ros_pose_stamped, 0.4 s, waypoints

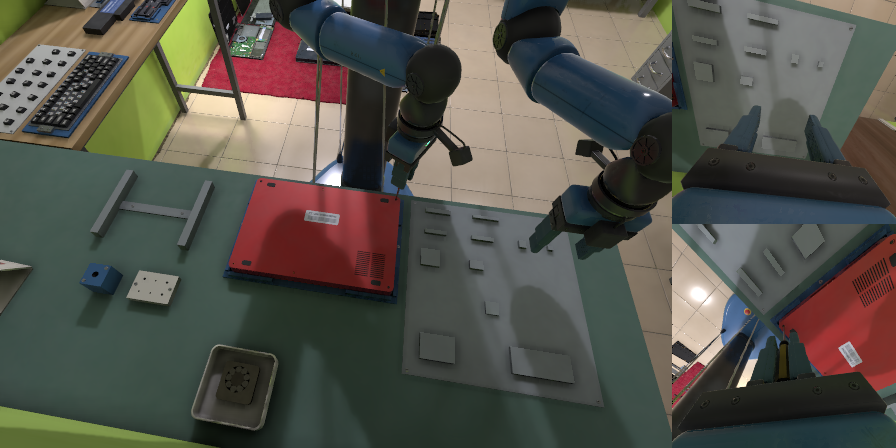R 346 83 101, 0 -1 -100, 88 -48 1, 18. L 473 336 136, 0 1 -100, 0 100 1, 63. Base. Camera 789 14 633, -51 -7 -86, -16 99 2
right_pose: {position: {x: 0.3461, y: 0.0829, z: 0.1011}, orientation: {x: 0.861, y: 0.509, z: 0.000, w: 0.004}}
right_gripper: {position: 0.0176}
left_pose: {position: {x: 0.4726, y: 0.3364, z: 0.1361}, orientation: {x: 0.001, y: 1.000, z: 0.003, w: 0.002}}
left_gripper: {position: 0.0629}
base: {forward: 0.0000, left: 0.0000, turn_left: 0.000}

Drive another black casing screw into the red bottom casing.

right_pose: {position: {x: 0.3454, y: 0.0823, z: 0.1048}, orientation: {x: 0.854, y: 0.520, z: 0.000, w: -0.001}}
right_gripper: {position: 0.0005}
left_pose: {position: {x: 0.4730, y: 0.3366, z: 0.1358}, orientation: {x: 0.001, y: 1.000, z: 0.003, w: 0.002}}
base: {forward: 0.0001, left: 0.0000, turn_left: 0.000}
